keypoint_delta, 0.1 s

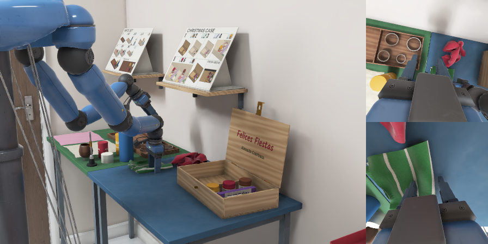R -142 647 1949, -4 100 7, 47 9 -88, 57. L -160 427 2147, 53 79 31, 51 0 -86, 50. Base. Camera 662, 0 21 98, 100 1 0

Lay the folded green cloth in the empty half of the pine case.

R498503505506502488492499514 L500500500 B500500500
